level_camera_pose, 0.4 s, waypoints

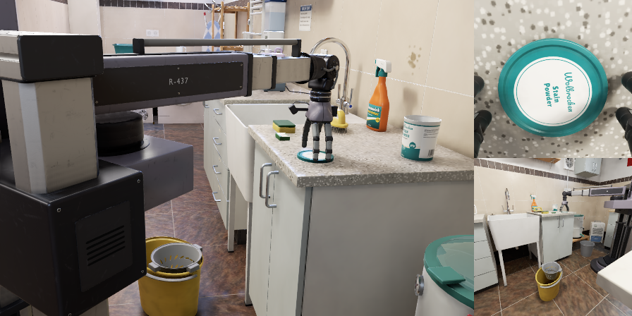R 247 346 1230, 0 100 0, -8 0 100, 122, tips 18 -69 147, 18 69 147, -18 69 147, -18 -69 147. Camera 1251, 1 29 96, 100 -3 0
R562586558500600500492500600122t500500500i500500500m500500500r500500500

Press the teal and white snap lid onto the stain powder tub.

R562589558500600500492500600122
